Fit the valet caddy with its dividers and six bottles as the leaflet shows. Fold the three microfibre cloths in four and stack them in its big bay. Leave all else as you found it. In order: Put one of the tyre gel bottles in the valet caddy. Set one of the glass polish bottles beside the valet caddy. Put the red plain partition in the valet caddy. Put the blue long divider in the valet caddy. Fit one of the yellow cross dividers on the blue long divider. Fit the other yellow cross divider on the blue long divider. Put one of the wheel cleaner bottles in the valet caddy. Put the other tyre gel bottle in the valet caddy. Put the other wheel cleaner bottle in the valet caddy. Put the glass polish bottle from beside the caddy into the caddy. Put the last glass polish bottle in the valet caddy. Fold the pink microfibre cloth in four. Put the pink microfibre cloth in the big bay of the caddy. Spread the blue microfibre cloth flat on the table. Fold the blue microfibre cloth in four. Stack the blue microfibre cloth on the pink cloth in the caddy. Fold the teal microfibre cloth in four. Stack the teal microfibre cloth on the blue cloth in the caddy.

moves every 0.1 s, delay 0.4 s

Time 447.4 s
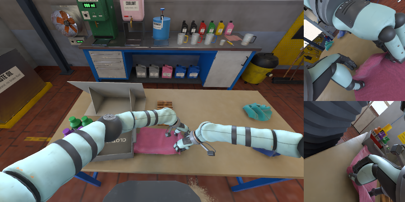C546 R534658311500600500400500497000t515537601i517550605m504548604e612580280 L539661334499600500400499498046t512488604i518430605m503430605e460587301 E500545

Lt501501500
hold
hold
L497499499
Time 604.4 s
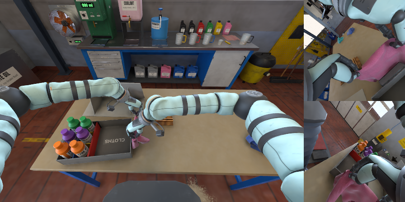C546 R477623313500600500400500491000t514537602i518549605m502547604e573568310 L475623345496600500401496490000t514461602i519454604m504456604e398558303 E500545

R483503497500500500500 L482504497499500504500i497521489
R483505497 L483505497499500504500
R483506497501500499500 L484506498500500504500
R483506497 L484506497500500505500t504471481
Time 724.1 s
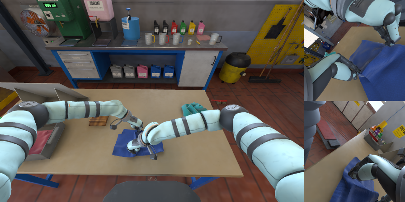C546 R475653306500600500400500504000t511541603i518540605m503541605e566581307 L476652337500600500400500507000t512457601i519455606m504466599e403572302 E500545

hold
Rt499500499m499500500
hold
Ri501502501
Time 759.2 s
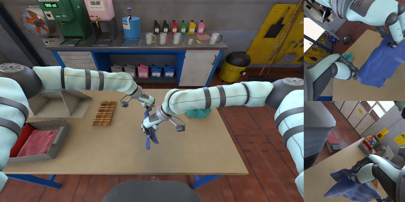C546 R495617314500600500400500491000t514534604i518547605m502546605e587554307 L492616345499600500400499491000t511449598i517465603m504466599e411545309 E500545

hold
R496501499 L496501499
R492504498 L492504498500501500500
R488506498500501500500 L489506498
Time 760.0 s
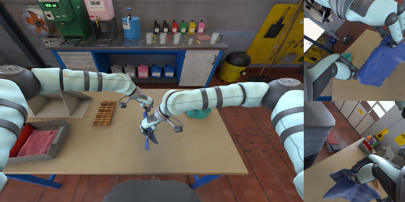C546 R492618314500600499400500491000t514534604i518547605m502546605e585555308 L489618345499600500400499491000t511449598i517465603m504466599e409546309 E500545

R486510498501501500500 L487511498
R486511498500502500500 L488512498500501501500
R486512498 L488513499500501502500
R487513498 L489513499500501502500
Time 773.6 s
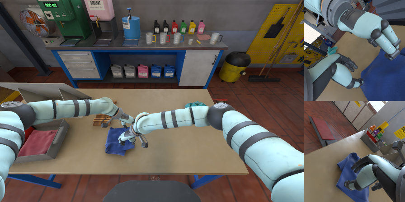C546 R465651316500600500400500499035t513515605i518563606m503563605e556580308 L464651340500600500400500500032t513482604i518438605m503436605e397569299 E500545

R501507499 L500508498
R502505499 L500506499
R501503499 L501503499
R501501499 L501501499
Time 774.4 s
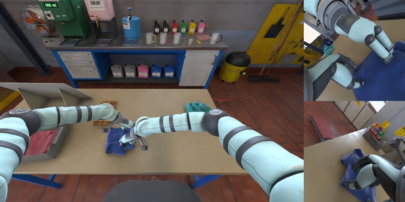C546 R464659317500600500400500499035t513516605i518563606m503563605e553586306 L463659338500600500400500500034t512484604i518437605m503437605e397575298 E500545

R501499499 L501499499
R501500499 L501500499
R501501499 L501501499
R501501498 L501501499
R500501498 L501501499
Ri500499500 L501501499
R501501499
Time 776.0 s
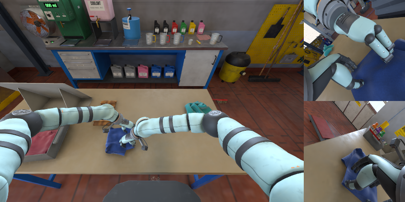C546 R464660317500600500400500499031t513518604i518561605m503562605e553587306 L463661339500600500400500500033t512484604i518437605m503437605e398577298 E500545

R502500498t500496502i500500501m500500501 L501499498t499500501i500503500m500501501
R501501498t500495503i500501502m500500502 L501500498t499503502i501502501m500501501
Rt500495502 Lt499504502i500501500
Rt499495502i500502501 Lt499505503i500500501
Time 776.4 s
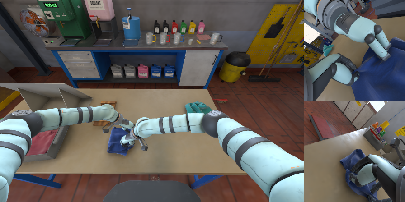C546 R464661317500600500400500499001t514537600i517549602m503553603e553587305 L463661338500600500400500500001t514462599i517450603m504448603e398577297 E500545

L500501500t499505502i500499501m500500501
Rt500496501i500503501 Lt499505502
Rt500497501m500501501 L500502499t499506502i500498501m500499501
Rt500495501i501506502m500503501 Lt499508502i500496501m500497501
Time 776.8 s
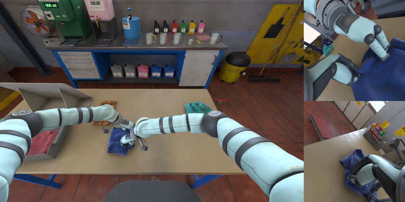C546 R464661317500600500400500499005t514532602i517548604m503552604e552587306 L463661339500600500400500500004t514465601i517450604m504448604e398577298 E500545

R501501499t500493501i501508502m500505501 L500501499t499511502i500493501m500494501
Rt500493501i501509502 Lt499512502
Rt500494501i500510502m500505502 Lt499512502i501494500m500495500
Rt500495501i500510502m500505502 Lt499511502i501495500m500496500
Ri500510501 L499501499t499511501
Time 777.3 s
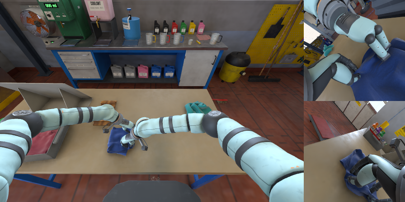C546 R464661318500600500400500499011t513527604i517549604m503553604e552587306 L463661339500600500400500500007t514468602i517449605m504448605e398577298 E500545

Rt499497500i500510501m500504501 Lt499511501i500499500
Rt500501500i500503501m500500501 Lt500502501
Rt500507499i500498500m500499500 Lt501487497i499508498m500504499
Rt501516496i500492498m500496499 Lt502473491i499516495m500508497
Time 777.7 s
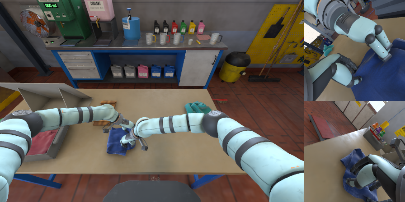C546 R464660317500600500400500499022t513521605i517554605m503557605e552587306 L463661339500600500400500500021t513475604i518441605m504442605e398577298 E500545

R501502499t502523492i500486496m500494498 Lt504464483i499523492m500512496
R502501499t503529486i499481493m500491497 Lt504473486m500510497
Rt503524487i499483493m500492497 L501499499t503478488i499516493m500508498
R502500499t503518490i500486494m500494498 L501500499t503479488
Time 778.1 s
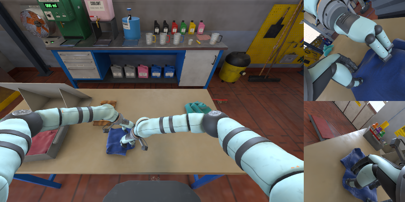C546 R464660317500600500400500499022t513522605i517556605m503557605e552587306 L463661339499600500400499500022t513477604i518442605m504442605e398577298 E500545

R501501499t503515493i501488496m501495499 Lt502482491i500515494
Rt502511495i501490497m501496499 L501500499t502488495i502511497m501504499
Rt501507498i500493498m500497500 Lt501493498i502508499m501502500
R501502499t501511496i500491497m500496499 L501501499t501489496i501511497m500505499
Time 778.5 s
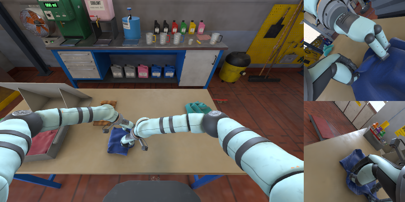C546 R464661317500600500400500499000t512537600i515549603m503550603e553587305 L463661339500600500400500500000t513462600i516450603m503449603e398577298 E500545

Rt501511496
Rt503520490i499485494m500493498 Lt502479489i500517493m500509497
Rt504525485i499480491m500490496 Lt503475485i499520490m501510495
R501502499t504526484i500480490 L500501499t503473484i498521490m501511495
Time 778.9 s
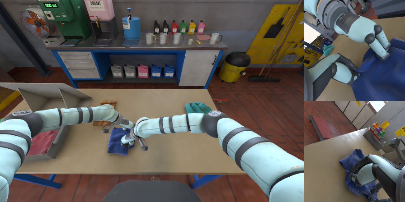C546 R464661317500600500400500499000t514537601i517548604m504550604e552587306 L463661339500600500400500500000t514463601i517450604m504449604e398577298 E500545

Ri500479490
R501501499t504527484m501490496 Lt502473483
Lt502473483i498522489m500512494
R501502499t504528483m501489495
Ri498478489 L500501498
Lt503473483i499523489
hold
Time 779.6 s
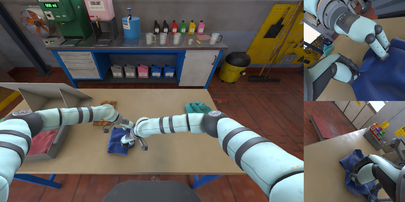C546 R464661317500600500400500499000t514537602i518548604m503549604e552587306 L463661339500600500400500500000t515462602i518450605m504450605e398577298 E500545

hold
L500501499
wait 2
R501498498 L500497499500499500500
R501493498500499500500 L499492499
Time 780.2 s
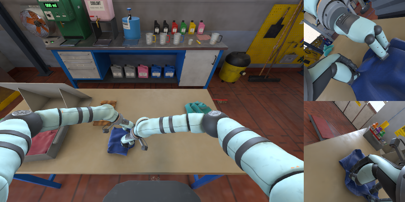C546 R464661317500600500400500499000t514537602i518548604m504549604e552587306 L463661339500600500400500500000t515462602i518450605m504451604e398577298 E500545

R500488499m500489495 L499487500500499500500t503472482
R499483499500498500500m500489495 L500484500500498500500
R499482499 L499482500
R499482498500499500500t504529482i498477488 L499481500500499500500
R498482499 L498481500
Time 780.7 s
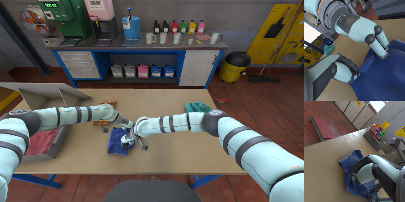C546 R464659317500600500400500499000t514537602i518548605m504549604e553586306 L463659338500600500400500498000t515462602i518450605m504451604e397576297 E500545

R497482499 L497482500
R496482499 L496482500
R495482499m501489495 L496482500
R495482499 L496482499e496486500
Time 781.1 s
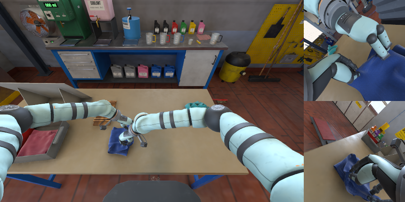C546 R463651317500600500400500497000t514537602i518549605m503548604e553582308 L462652339500600500400500496000t515462602i518450605m504451604e394571297 E500545

R496482499 L496482499i498523488
R496483499 L496482500
R495483499 L496483499
R495482499500501500500 L496482499
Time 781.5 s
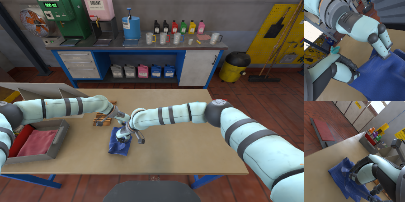C546 R461644317500600500400500497000t514537602i517549605m503548604e553577309 L460644339500600500400500496000t515462602i518450605m504451604e391566296 E500545

R495482499 L496482500
R496485500 L496484500500501501500
R497487499 L497486499
R498489499 L498489499
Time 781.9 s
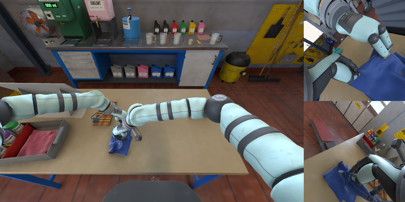C546 R458637317500600500400500497000t514537602i517549605m504548605e551573311 L458637340500600500400500496000t515462602i518450605m504451604e389561296 E500545

R499491499 L499492499
L500495499
R501497499
R501498499 L501498499
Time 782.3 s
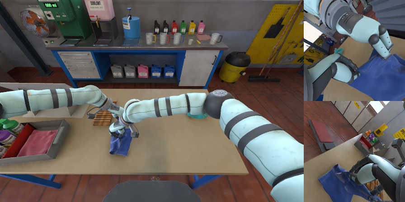C546 R456631318500600500400500498000t514537602i517549605m504548605e550569312 L456631340500600500400500497000t515462602i518450605m504451604e387556294 E500545

hold
hold
hold
R501498499 L501497499
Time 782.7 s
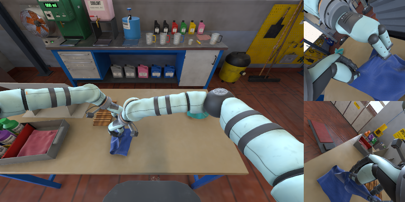C546 R456629318500600500400500498000t514537602i517549605m504548605e550567312 L455629340500600500400500497000t515462602i518450605m504451604e387555294 E500545

R500492499 L499492500
R498485500 L498485500
R496479501 L497478501500501500500
R495474501500501500500 L496474501
R495472501 L496472501500501500500
R495471502 L496470502e498485498
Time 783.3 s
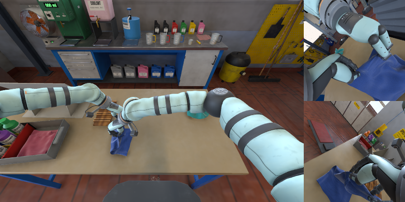C546 R456627318500600500400500498000t514537602i517549605m504548605e549566313 L455627340500600500400500497000t515462602i518450605m504451604e386554293 E500545

R496470502 L496470502e498483497
R496469502501501500500 L497470502500501500500e499486498
R497469503 L498469502e499487498
R499471502e498492501 L499471502e500489499
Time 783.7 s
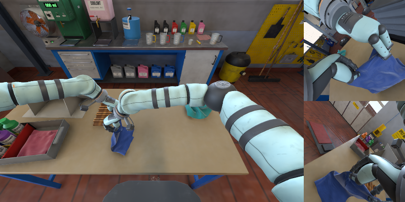C546 R453618319500600500400500498000t514537602i517549605m504548605e548560314 L453618341500600500400500498000t515462602i518450605m504451604e384550292 E500545

R502469503e501482500 L502470503e503487499
R506473503 L506473503
R515484502 L516484503
R524499501 L524499502
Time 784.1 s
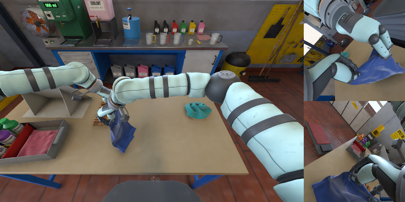C546 R451605320500600501400500499000t514537602i517549605m504548605e546552314 L451605342500600500400500499000t515462602i518450605m504451604e383543290 E500545

R527508501 L527508501
R526514500 L526514500
R524517499 L524517499
R522519498 L521519498
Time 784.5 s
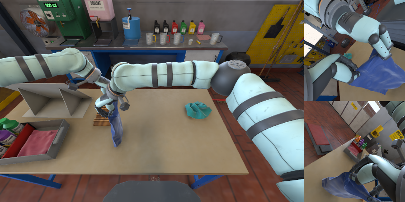C546 R455595322500600501400500499000t514537602i517549605m504548605e553546315 L455595344500600500400500499000t515462602i518450605m504451604e387538293 E500545

R521520498 L520520497e512509510
R520520497 L520520497e513509510
R521520497 L521520497e515511511
R521521498 L521520498e516512511
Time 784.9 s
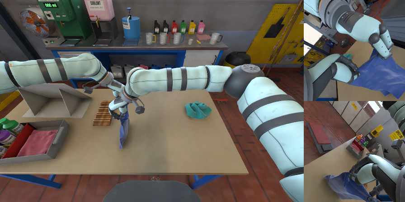C546 R466602322500600501400500499000t514537602i517549605m504548605e562551314 L466602345500600500400500499000t515462602i518450605m504451604e392543298 E500545

R520521498 L521520498
R520520498 L520520497
R520520497 L520520497
R519521497 L519520498
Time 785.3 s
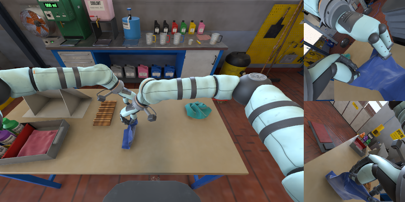C546 R474611322500600501400500499000t514537602i517549605m504548605e568556313 L473611344500600500400500499000t515462602i518450605m504451604e397546302 E500545

R519521498 L519521497
R519521498 L519521497
R519521498 L519521497
R519521497 L519521497
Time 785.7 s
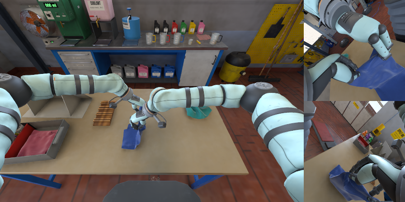C546 R482620321500600501400500499000t514537602i517549605m504548605e576562311 L482620344500600500400500499000t515462602i518450605m504451604e404551306 E500545

R519521497 L519520498e520514505
R519521498 L519521498e521514504
R520520498 L519520498e520516502
R520520497 L519519497e521517501
